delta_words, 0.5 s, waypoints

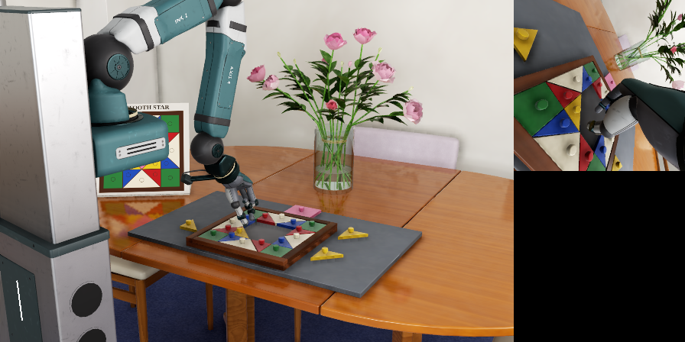R -27 560 1468, 27 96 -12, 41 0 91, 11, tips 15 28 124, 15 65 126, 6 43 74. Base. Camera 1338, 0 29 96, 100 1 0

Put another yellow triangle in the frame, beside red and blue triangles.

R right 122 up 7 near 59 tipaway 6 cw 30 tipleft 8 open 1t500500500i500500500m500500500 B500500500
